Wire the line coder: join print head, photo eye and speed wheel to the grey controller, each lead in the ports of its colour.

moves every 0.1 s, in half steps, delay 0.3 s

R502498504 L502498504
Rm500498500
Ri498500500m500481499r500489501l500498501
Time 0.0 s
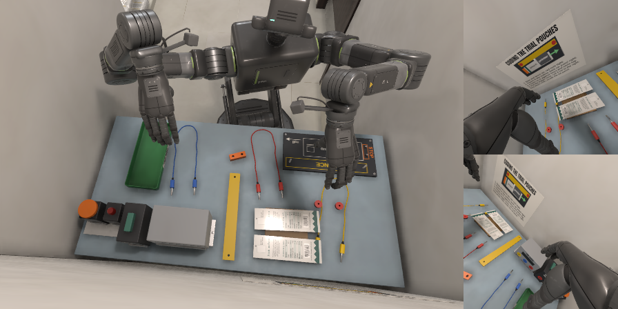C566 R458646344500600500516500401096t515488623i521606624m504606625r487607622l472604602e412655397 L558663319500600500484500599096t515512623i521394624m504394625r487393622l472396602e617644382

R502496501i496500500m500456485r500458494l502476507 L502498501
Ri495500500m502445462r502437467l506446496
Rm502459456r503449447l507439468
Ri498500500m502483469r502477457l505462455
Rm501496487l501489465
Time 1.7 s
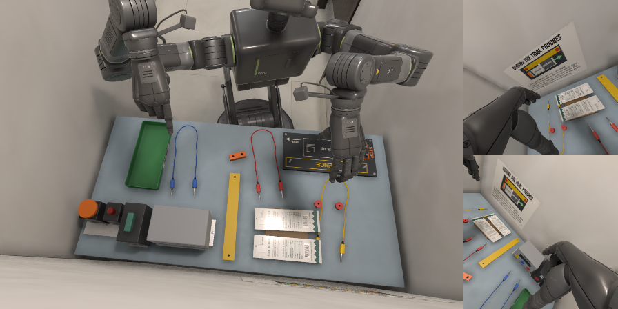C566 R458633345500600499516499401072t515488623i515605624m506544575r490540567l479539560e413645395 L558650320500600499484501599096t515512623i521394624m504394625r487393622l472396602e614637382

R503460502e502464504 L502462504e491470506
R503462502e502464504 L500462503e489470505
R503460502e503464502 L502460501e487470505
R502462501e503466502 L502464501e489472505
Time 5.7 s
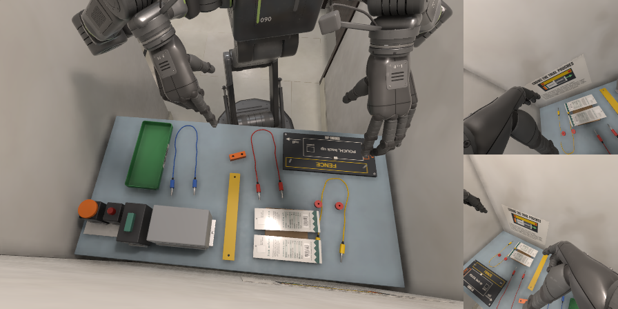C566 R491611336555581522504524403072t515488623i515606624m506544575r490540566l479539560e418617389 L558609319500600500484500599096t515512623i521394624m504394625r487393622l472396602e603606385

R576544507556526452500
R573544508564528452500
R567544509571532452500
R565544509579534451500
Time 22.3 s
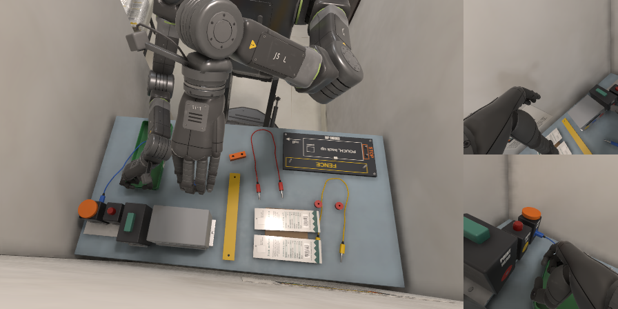C566 R420724322499593464400500501014t517526606i517567608m506544574r490540566l479539559e433699415 L481609303500600500523500597096t515512623i521394624m504394625r487393622l472396602e548606347

R604502527500484500500e537514517
R604502527500484500500e540512513
R605502528498486499500e541512512
R602502529498486499500
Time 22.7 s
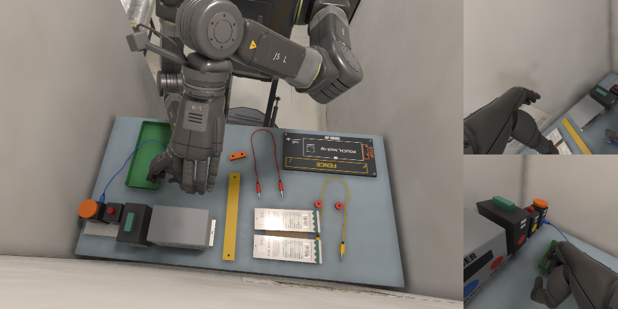C566 R442725327504593464400500490014t517526606i517567608m506544574r490540566l479539559e441703419 L481609303500600500523500597096t515512623i521394624m504394625r487393622l472396602e548606347

R604500527498486499500
R602500526498486499500
R604502527498486499500e532500496
R602502529500488500500e512492476
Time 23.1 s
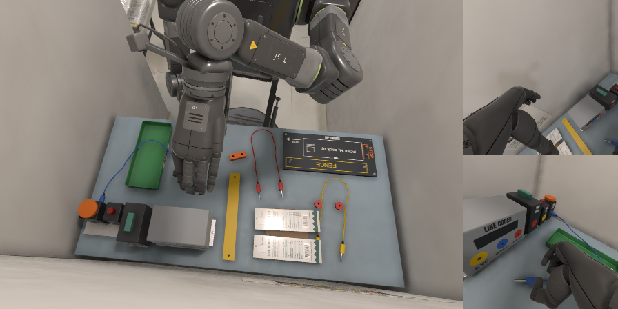C566 R465725332508593463402500480014t517526606i517567608m506544574r490540566l479539559e451706421 L481609303500600500523500597096t515512623i521394624m504394625r487393622l472396602e548606347

R601502527500490500500e508484461
R599500526498490499500e512480455
R599500526498492499500e521476453
R595502526500494500500e529474452
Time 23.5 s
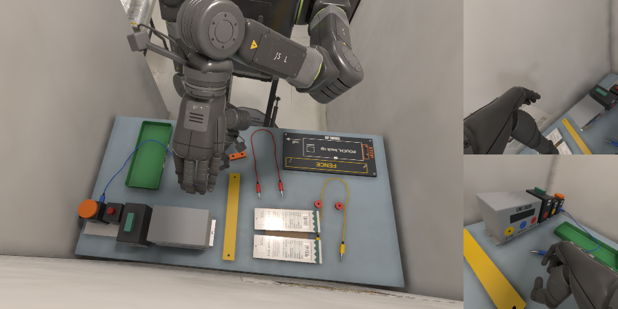C566 R487726338511592463404500471014t517526606i517567608m506544574r490540566l479539559e455704417 L481609303500600500523500597096t515512623i521394624m504394625r487393622l472396602e548606347

R574500521e531476460
R548500515e523482472
R524498507e512490486
Re503496495
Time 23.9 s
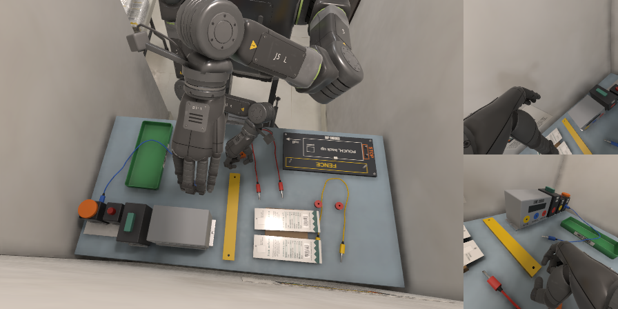C566 R508727343513592463406499466014t517526606i517567608m506544574r490540566l479539559e461699408 L481609303500600500523500597096t515512623i521394624m504394625r487393622l472396602e548606347

hold
R498498503
B500501499
B504509492
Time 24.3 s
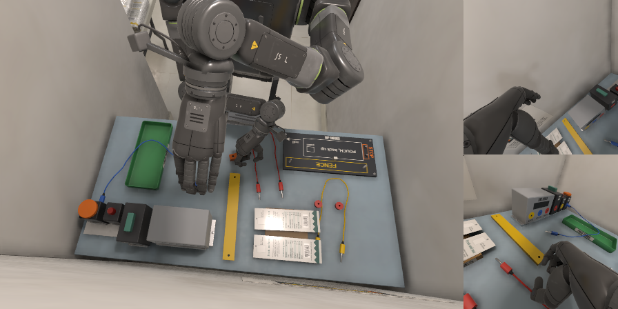C566 R513727344513592463406500466014t517526606i517567608m506544574r490540566l479539559e463698406 L481609303500600500523500597096t515512623i521394624m504394625r487393622l472396602e548606347

B511522480
R505500496 B516533469
B518538466
B516533471
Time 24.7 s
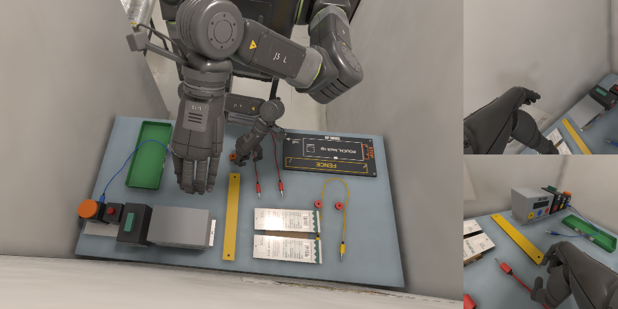C566 R513726343513592463405500467014t517526606i517567608m506544574r490540566l479539559e465698404 L480609303500600499525501597096t515512623i521394624m504394625r487393622l472396602e549606343

B510521482
hold
hold
hold
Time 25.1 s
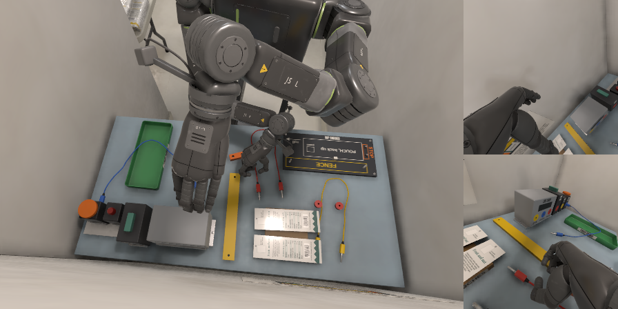C566 R518727331508592463403499476014t517526606i517567608m506544574r490540566l479539559e474698398 L483610292499600500534500594096t515512623i521394624m504394625r487393622l472396602e552606330

hold
hold
hold
hold
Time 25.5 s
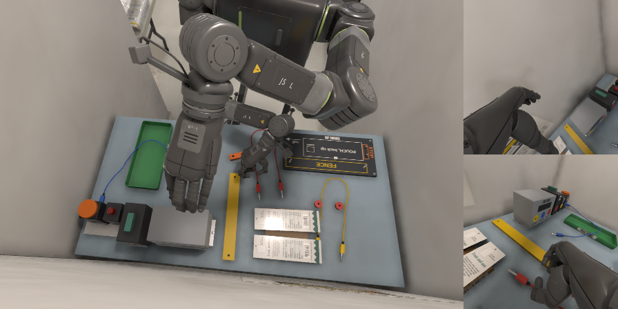C566 R516726333509592462403500477014t517526606i517567608m506544574r490540566l479539559e474698399 L479609296501600499534501594096t515512623i521394624m504394625r487393622l472396602e552606331

hold
hold
hold
R505512493502502501500e504492488
